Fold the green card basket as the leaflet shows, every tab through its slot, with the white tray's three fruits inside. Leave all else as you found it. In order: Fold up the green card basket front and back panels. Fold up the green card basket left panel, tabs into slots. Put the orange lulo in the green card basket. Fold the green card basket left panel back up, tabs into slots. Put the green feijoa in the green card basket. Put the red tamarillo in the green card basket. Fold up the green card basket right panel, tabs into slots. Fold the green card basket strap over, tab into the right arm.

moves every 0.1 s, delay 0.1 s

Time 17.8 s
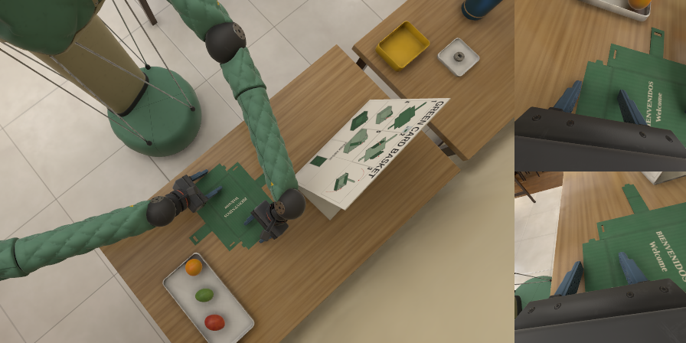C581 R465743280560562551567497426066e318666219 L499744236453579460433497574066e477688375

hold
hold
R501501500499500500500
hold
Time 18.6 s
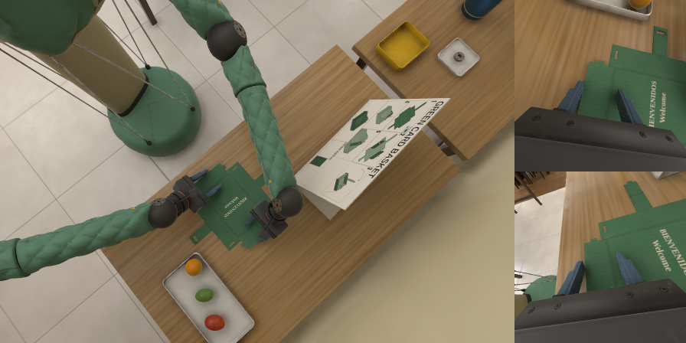C581 R464743281555562556567507427059e319667219 L500743236458579455433507574059e477691379

R504490496504501504500 L495491505496501496500
R504488495503501503500 L494488507497501497500
R505487494 L493487508
R506488493 L493489509
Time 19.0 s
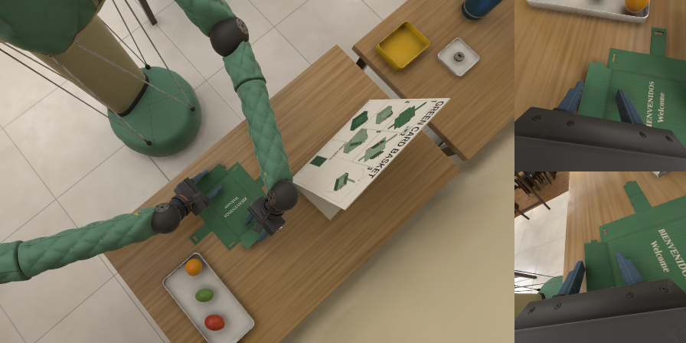C581 R465739279552561560567515427059e320666219 L499739237462578450433515573059e479695385

R506491494 L494493507
R503496497498501499494 L497499504501500501494
R497500503495501497500 L503502497504500504500
R492502509491501493492 L508503491509501507490
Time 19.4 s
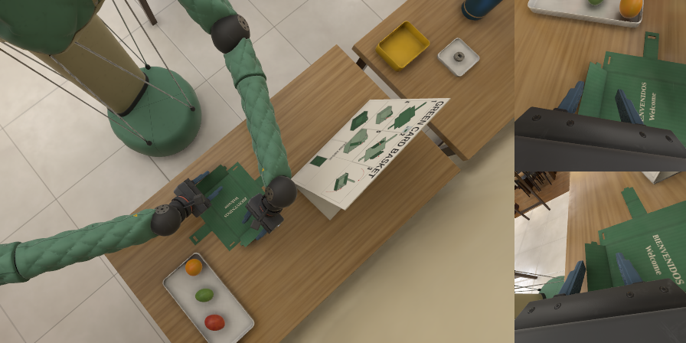C581 R466737279552561559567514427055e320665218 L498737238462578450433514573055e479695387

R490504511490501490500e493495499 L509505490511501509500
R491507510490500490496e495498500 L507506492511500509496
R494507509492500493500e498504502 L504506496508500507500
R496507506495500496500 L501506500504500504500
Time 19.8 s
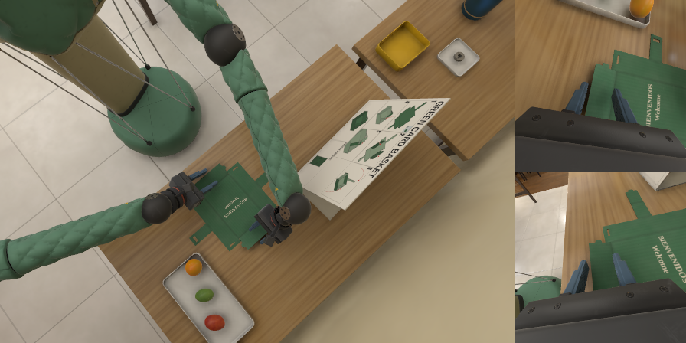C581 R462740283561562550567493426045e316663218 L502741233450578463433493574044e476681368

R498504504497500498500
R499501503 L500499502501500500500
hold
hold
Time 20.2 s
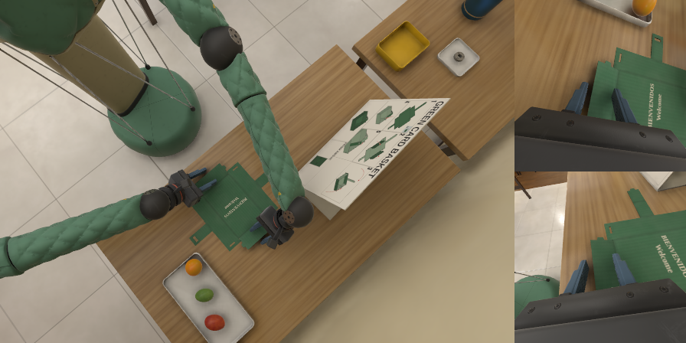C581 R462742283562562548567490426045e316663218 L502742233449578465434490574044e475680366

hold
hold
R503499498 L496498506500499500500
R506499494 L493498509
